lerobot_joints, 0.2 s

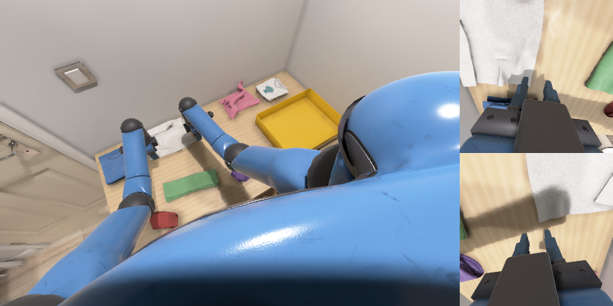R joints -14 32 59 0 -91 -82, 604 -91 70, 1 0 -100, 100 10 1, 34. L joints -8 28 66 0 -94 -85, 596 140 71, 0 1 -100, -100 4 0, 34. Torso joints 726. Base. Camera 81 -35 851, 41 -19 -89, -43 -90 -1
{"right_j1.pos": -13.8, "right_j2.pos": 32.0, "right_j3.pos": 59.2, "right_j4.pos": -0.2, "right_j5.pos": -91.1, "right_j6.pos": -81.8, "right_grip.pos": 36, "left_j1.pos": -8.0, "left_j2.pos": 28.1, "left_j3.pos": 65.6, "left_j4.pos": -0.1, "left_j5.pos": -93.7, "left_j6.pos": -84.6, "left_grip.pos": 36, "t1.pos": 726.0, "forward.pos": 0.0, "left.pos": 0.0, "turn_left.pos": 0.0}

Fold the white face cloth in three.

{"right_j1.pos": -13.7, "right_j2.pos": 31.6, "right_j3.pos": 60.1, "right_j4.pos": -0.1, "right_j5.pos": -91.4, "right_j6.pos": -81.9, "right_grip.pos": 36, "left_j1.pos": -8.2, "left_j2.pos": 27.9, "left_j3.pos": 66.3, "left_j4.pos": -0.2, "left_j5.pos": -94.1, "left_j6.pos": -84.4, "left_grip.pos": 36, "t1.pos": 725.9, "forward.pos": 16.9, "left.pos": 20.1, "turn_left.pos": 0.0}
